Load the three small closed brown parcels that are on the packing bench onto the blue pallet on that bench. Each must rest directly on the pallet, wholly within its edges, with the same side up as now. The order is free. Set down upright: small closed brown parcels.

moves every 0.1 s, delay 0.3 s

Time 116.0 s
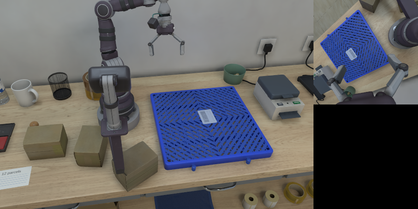C541 R509615445508596472402513516092e458581458

hold
R497507493499502501500
R492518481497506501500
R487530468494509502500
R484538459493512503500
R482542453492514504500
R481544450491516505500
R480544447490516507500
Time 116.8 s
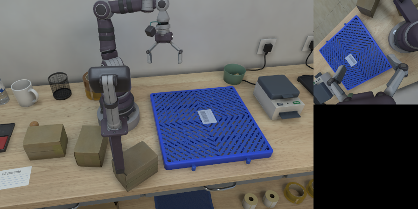C541 R506623436504594466404512524092e457582461

R480543446490517508500
R482541446490517509500
R484539446490518510500e542506434
R486536446490519511500e546517441
R488532446491520512500e546525450
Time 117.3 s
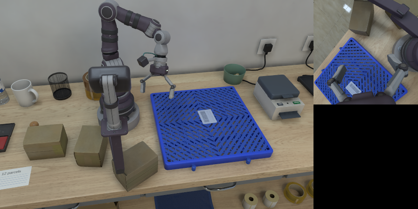C541 R499640417489590458410509543092e463579452

R487529447492520512500
R484529450494519511500
R483527455495516509500
R484525463496513506500
R488518474497509504500
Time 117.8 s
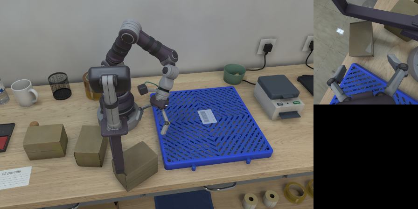C541 R494654394463582455425502566092e480586428

hold
hold
hold
hold
R499501500500501500500
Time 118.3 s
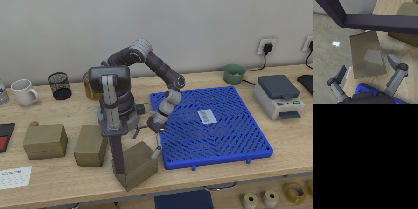C541 R489662382451577459435500576092e488596418

R497506499
R494512497500502500500
R491517495
R490519494
R490518493e502507495
R490517493e503506497
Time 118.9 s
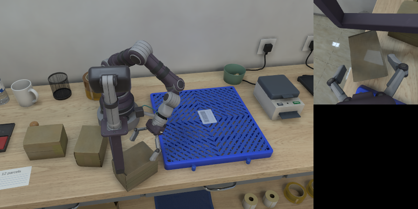C541 R487664382450576459437500577092e488597417

R492514494
R493512495
hold
hold
R499501499
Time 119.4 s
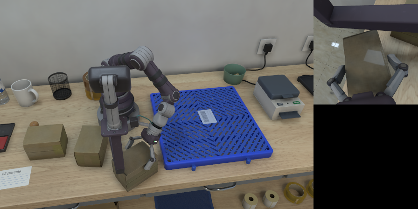C541 R483671379450576459437500578092e489600415

R499500500500500500486
hold
R500500500
hold
hold
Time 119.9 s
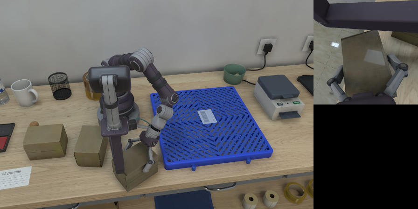C541 R483673378450576459437500578092e489601414

hold
hold
R500501500500500500494
hold
hold
hold
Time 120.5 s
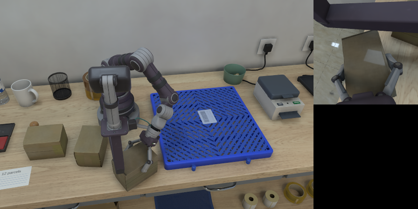C541 R483673378450576459437500578082e489601414

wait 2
R501495498
R503490494501498499500
R506489488501494499500
R510493482501490498500
R513496478501488498500e501499502
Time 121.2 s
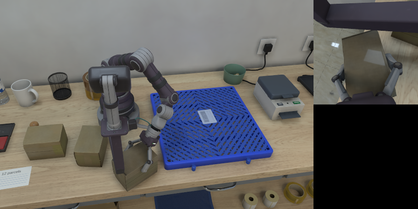C541 R483672378450576459437500578081e488600415

R515496477500486498500
R516496478500485498500
R515495480500485498500
R515494483501486498500
R515493487501486499500
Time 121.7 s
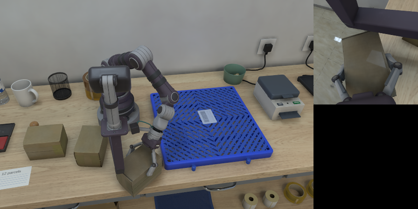C541 R487670371457578455428500569081e488600415

R515492491500485499500
R515491496499485500500
R515489501499485500500
R516487506499486501500
R517487512499486501500
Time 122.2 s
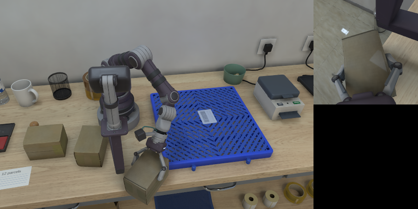C541 R494667364471579447414501550081e487598416

R518487517499487501500
R518488520499488501500
R517489520499489501500
R512493514
hold
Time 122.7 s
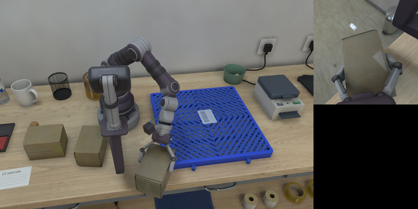C541 R501662368481578441405501532081e487593421

hold
hold
hold
R507497511500496500500
R515495523500492500500
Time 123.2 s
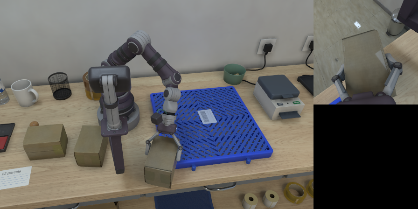C541 R505659373485578439403501524081e487592423

R524493536499489500500
R528493543499487500500
R531493547499485500500
R532494549500484501500
R532497548500485501500
R530500545500486501500
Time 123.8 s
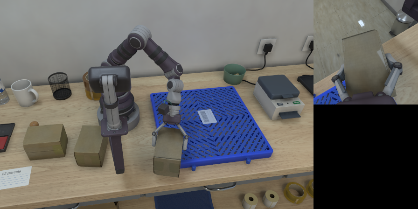C541 R511657383492577437401501513081e487589428

R526505539500488500500
R521510533500489500500
R515516523e514511503
R509521514500495500500
R504521506
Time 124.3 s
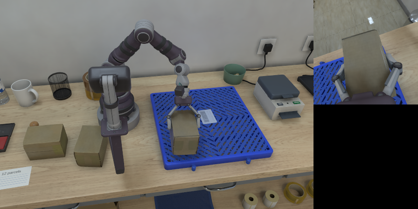C541 R524657403506577436400500491081e492590437

R501517503
R500511501
hold
hold
hold
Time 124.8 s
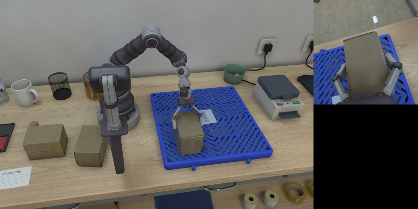C541 R528664408509576436401500485081e496594437

hold
R500500500500500500510
hold
hold
hold
hold
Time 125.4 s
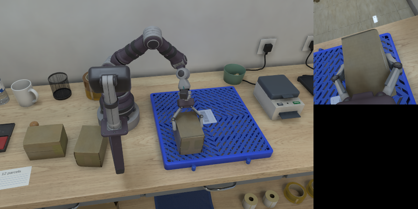C541 R527665408510576436401500485082e497595437

hold
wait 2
R499488505
R497475511500501500500
R490461514500504500500
R481454513500507500500
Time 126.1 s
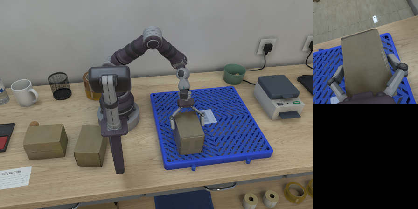C541 R527665408510576436401500485091e497595437

R468452507499513500500
R457453502499517500500
R449456497499520500500
R444459494499521500500
R442463493500521500500
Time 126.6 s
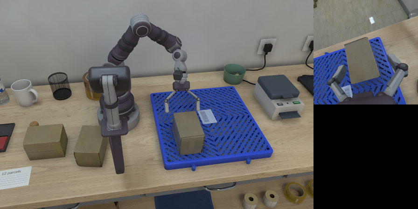C541 R518646413502576435400500497091e484584442

R439467491500521499500
R438471490501520498500
R436474488501520498500
R435479487502519497500
R434484486502519496500
